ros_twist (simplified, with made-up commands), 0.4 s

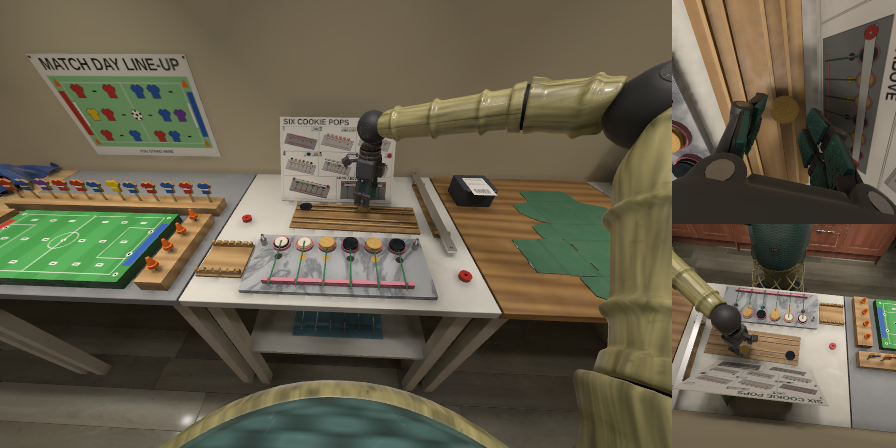R 780 -70 68, 0 1 -100, 91 -42 0, 53. Camera 135 3 502, 75 3 -66, 4 -100 0

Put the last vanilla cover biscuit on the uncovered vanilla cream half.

twist: {linear: {x: 0.001, y: -0.001, z: -0.018}, angular: {x: 0.00, y: 0.00, z: 0.00}}
gripper: {position: 0.053}
